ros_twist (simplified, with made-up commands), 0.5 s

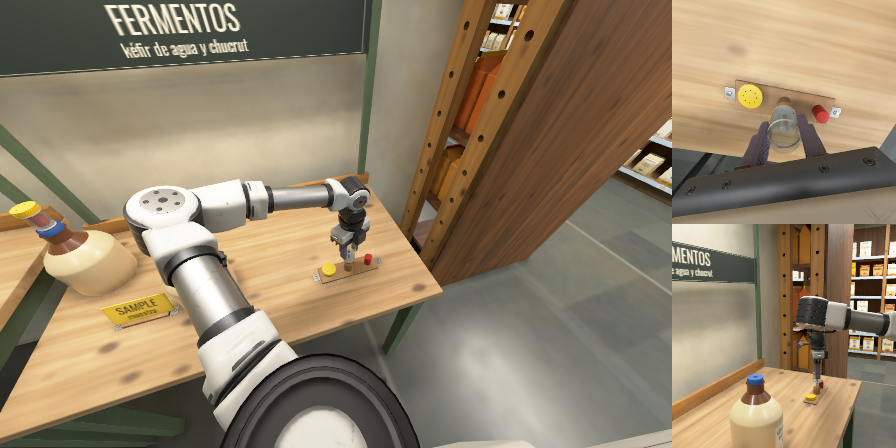R 673 -116 102, 0 0 -100, 55 -83 0, 37. Base. Camera 250 -12 668, 69 -10 -72, -15 -99 0

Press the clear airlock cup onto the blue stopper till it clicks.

twist: {linear: {x: -0.003, y: 0.094, z: 0.188}, angular: {x: 0.00, y: 0.00, z: 0.00}}
gripper: {position: 0.027}
cmd_vel: {linear: {x: 0.000, y: 0.000}, angular: {z: 0.000}}
